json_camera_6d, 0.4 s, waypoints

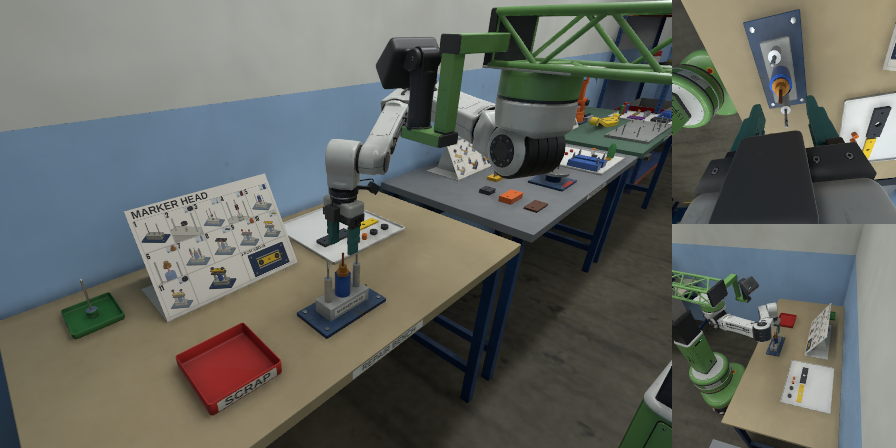R 18 50 980, 0 89 46, -68 -33 65, 58. Base. Camera 1484, 0 -89 -45
{"arm": {"position": [0.018, 0.050, 0.980], "rotation": [-0.735, 0.310, -0.603, -0.678, -0.334, 0.655], "gripper": 0.058}, "base": [0.000, 0.000, 0.000]}

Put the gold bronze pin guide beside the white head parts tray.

{"arm": {"position": [0.018, 0.107, 1.003], "rotation": [-0.735, 0.306, -0.605, -0.678, -0.333, 0.656], "gripper": 0.058}, "base": [0.000, 0.000, 0.000]}
